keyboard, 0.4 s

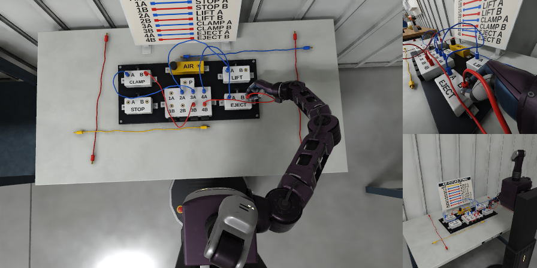R 193 1198 292, -61 70 -38, -53 0 85, 2, tips 16 28 104, 13 48 105, 5 38 53, -8 36 47, -18 35 43. Base. Camera 2113, -1 99 11, 100 1 0

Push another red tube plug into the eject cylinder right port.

> a2 r11 w3 x2 thumb 0 -2 1 index 0 2 2
